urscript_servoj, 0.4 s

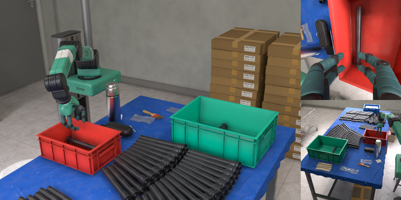R joints 60 62 45 11 95 29, 386 -470 888, -2 40 -92, -1 -92 -40, 32, tips 19 -24 146, 18 24 147, -18 25 147, -18 -24 147. Torso joints 731. Camera 1507 -1592 1642, -50 78 -39, 85 53 -3
servoj([1.0455, 1.0832, 0.7781, 0.1847, 1.6521, 0.5107])
rq_move(189)
set_thumb([0.019, -0.024, 0.146])
set_index([0.018, 0.024, 0.147])
set_middle([-0.018, 0.025, 0.147])
set_ring([-0.018, -0.024, 0.147])
set_torso([0.731])

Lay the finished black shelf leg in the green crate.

servoj([1.0496, 1.1433, 0.7856, 0.1917, 1.6005, 0.4934])
rq_move(205)
set_thumb([0.019, -0.023, 0.146])
set_index([0.018, 0.023, 0.146])
set_middle([-0.018, 0.023, 0.147])
set_ring([-0.018, -0.023, 0.147])
